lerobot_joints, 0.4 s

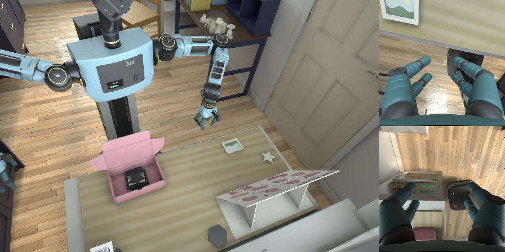R joints 49 130 -76 119 -75 62 -1, 222 -542 174, 0 0 -100, -98 17 0, 90, tips 19 -53 131, 19 53 131, -19 53 131, -19 -53 131. L joints 66 81 -76 128 -99 85 -43, 363 299 149, -1 0 -100, 0 -100 0, 39, tips 19 27 131, 19 -28 131, -19 -28 131, -19 27 131. Torso joints 678. Base. Camera 922 -244 1051, -50 39 -77, 54 84 8
{"right_j1.pos": 48.6, "right_j2.pos": 129.8, "right_j3.pos": -75.6, "right_j4.pos": 119.2, "right_j5.pos": -75.4, "right_j6.pos": 61.7, "right_j7.pos": -1.0, "right_grip.pos": 80, "right_thumb_x.pos": 18.8, "right_thumb_y.pos": -53.0, "right_thumb_z.pos": 130.9, "right_index_x.pos": 18.6, "right_index_y.pos": 53.0, "right_index_z.pos": 131.2, "right_middle_x.pos": -18.6, "right_middle_y.pos": 53.0, "right_middle_z.pos": 131.0, "right_ring_x.pos": -18.6, "right_ring_y.pos": -53.3, "right_ring_z.pos": 131.1, "left_j1.pos": 66.0, "left_j2.pos": 81.0, "left_j3.pos": -76.3, "left_j4.pos": 128.4, "left_j5.pos": -99.0, "left_j6.pos": 84.7, "left_j7.pos": -42.7, "left_grip.pos": 35, "left_thumb_x.pos": 18.6, "left_thumb_y.pos": 27.4, "left_thumb_z.pos": 130.9, "left_index_x.pos": 18.6, "left_index_y.pos": -27.9, "left_index_z.pos": 131.2, "left_middle_x.pos": -18.6, "left_middle_y.pos": -28.2, "left_middle_z.pos": 131.3, "left_ring_x.pos": -18.6, "left_ring_y.pos": 27.5, "left_ring_z.pos": 130.6, "t1.pos": 677.9, "forward.pos": 0.0, "left.pos": 0.0, "turn_left.pos": 0.0}

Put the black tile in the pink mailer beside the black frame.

{"right_j1.pos": 48.6, "right_j2.pos": 129.8, "right_j3.pos": -75.7, "right_j4.pos": 119.2, "right_j5.pos": -75.4, "right_j6.pos": 61.7, "right_j7.pos": -1.0, "right_grip.pos": 81, "right_thumb_x.pos": 18.7, "right_thumb_y.pos": -52.8, "right_thumb_z.pos": 130.8, "right_index_x.pos": 18.6, "right_index_y.pos": 52.6, "right_index_z.pos": 131.1, "right_middle_x.pos": -18.6, "right_middle_y.pos": 52.6, "right_middle_z.pos": 130.9, "right_ring_x.pos": -18.6, "right_ring_y.pos": -52.9, "right_ring_z.pos": 130.9, "left_j1.pos": 66.1, "left_j2.pos": 80.9, "left_j3.pos": -76.3, "left_j4.pos": 128.4, "left_j5.pos": -99.0, "left_j6.pos": 84.7, "left_j7.pos": -42.6, "left_grip.pos": 35, "left_thumb_x.pos": 18.6, "left_thumb_y.pos": 27.7, "left_thumb_z.pos": 130.9, "left_index_x.pos": 18.6, "left_index_y.pos": -28.1, "left_index_z.pos": 130.9, "left_middle_x.pos": -18.6, "left_middle_y.pos": -28.2, "left_middle_z.pos": 130.5, "left_ring_x.pos": -18.6, "left_ring_y.pos": 27.8, "left_ring_z.pos": 130.6, "t1.pos": 677.9, "forward.pos": -22.2, "left.pos": 29.2, "turn_left.pos": 13.1}
